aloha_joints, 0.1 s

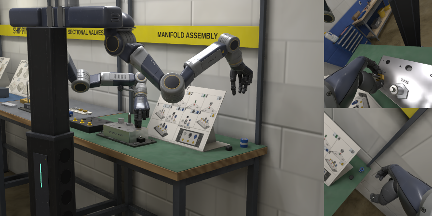R joints 89 60 -46 80 63 -87 -24, 403 -588 291, 0 0 -100, 99 -10 0, 49, tips 15 15 124, 24 79 125, 6 79 125, -10 40 66, -21 39 60. L joints -3 49 -58 55 76 -92 -97, 398 -69 82, 0 0 -100, 80 60 0, 17, tips 17 -31 124, 24 -63 125, 6 -64 125, -10 -43 56, -22 -41 51. Torso joints 775. Base. Camera -1381 -1355 571, 83 53 -18, 54 -84 0
[-0.050, 0.852, -1.009, 0.962, 1.328, -1.598, -1.687, 0.18, 0.017, -0.031, 0.124, 0.024, -0.063, 0.125, 0.006, -0.064, 0.125, -0.010, -0.043, 0.056, -0.022, -0.041, 0.051, 1.554, 1.050, -0.801, 1.404, 1.094, -1.522, -0.413, 0.52, 0.015, 0.015, 0.124, 0.024, 0.079, 0.125, 0.006, 0.079, 0.125, -0.010, 0.040, 0.066, -0.021, 0.039, 0.060, 0.775, 0.000, 0.000, 0.000]

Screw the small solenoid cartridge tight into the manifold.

[-0.243, 1.003, -1.083, 0.691, 1.394, -1.760, -2.129, 0.03, 0.015, -0.055, 0.115, 0.022, -0.052, 0.122, 0.006, -0.051, 0.120, -0.010, -0.043, 0.056, -0.021, -0.041, 0.052, 1.555, 1.050, -0.801, 1.403, 1.095, -1.524, -0.413, 0.52, 0.015, 0.015, 0.124, 0.024, 0.078, 0.125, 0.006, 0.080, 0.125, -0.010, 0.040, 0.066, -0.021, 0.039, 0.059, 0.775, 0.000, 0.000, 0.000]
